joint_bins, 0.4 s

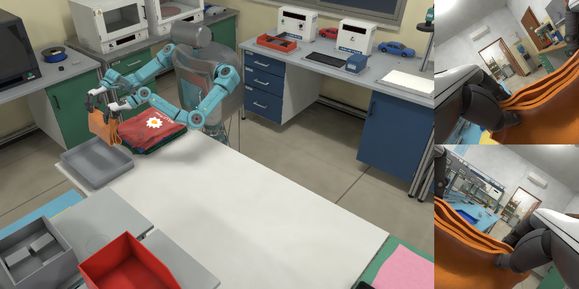R joints 63 26 -32 99 25 -62 36, 689 -151 260, 52 25 -81, 83 6 55, 4, tips 14 35 126, 20 54 126, 4 53 126. L joints 70 7 -44 89 8 -67 48, 689 0 260, 52 -25 -81, -83 6 -55, 5, tips 16 -31 126, 21 -50 125, 9 -52 126. Torso joints 249. Base. Camera 1312 1455 1204, -54 -59 -60, -71 70 -4

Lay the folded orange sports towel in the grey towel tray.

141 116 123 80 141 144 111 0 128 128 128 128 128 128 128 128 128 139 115 130 76 142 150 117 0 128 128 128 128 128 128 128 128 128 128 128 128 128
